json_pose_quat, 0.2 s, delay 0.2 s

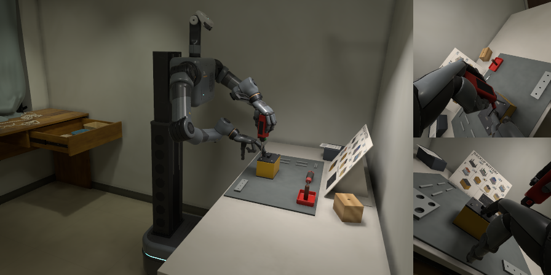R 409 -64 90, 35 -1 -94, 93 -7 35, 96, tips 17 -13 122, 29 101 125, 6 107 124, -13 40 66. L 456 -135 257, 4 3 -100, -90 44 -2, 36, tips 12 -21 123, 26 -72 124, 6 -74 125, -14 -65 121. Base. Camera 654 -1564 613, -31 91 -28, 94 33 3
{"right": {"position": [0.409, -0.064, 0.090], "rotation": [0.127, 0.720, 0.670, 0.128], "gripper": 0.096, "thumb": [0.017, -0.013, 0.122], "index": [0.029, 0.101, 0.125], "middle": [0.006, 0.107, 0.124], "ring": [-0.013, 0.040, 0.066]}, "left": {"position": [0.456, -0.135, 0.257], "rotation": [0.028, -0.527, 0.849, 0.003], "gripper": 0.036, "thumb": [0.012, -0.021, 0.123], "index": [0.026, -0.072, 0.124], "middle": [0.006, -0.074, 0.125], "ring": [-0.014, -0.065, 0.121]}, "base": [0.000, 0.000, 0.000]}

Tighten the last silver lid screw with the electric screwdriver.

{"right": {"position": [0.406, -0.065, 0.077], "rotation": [0.109, 0.722, 0.675, 0.107], "gripper": 0.086, "index": [0.028, 0.091, 0.127], "middle": [0.006, 0.097, 0.126], "ring": [-0.013, 0.040, 0.067]}, "left": {"position": [0.458, -0.134, 0.244], "gripper": 0.021, "thumb": [0.019, -0.054, 0.112], "index": [0.025, -0.053, 0.119], "middle": [0.006, -0.061, 0.122], "ring": [-0.015, -0.065, 0.121]}}
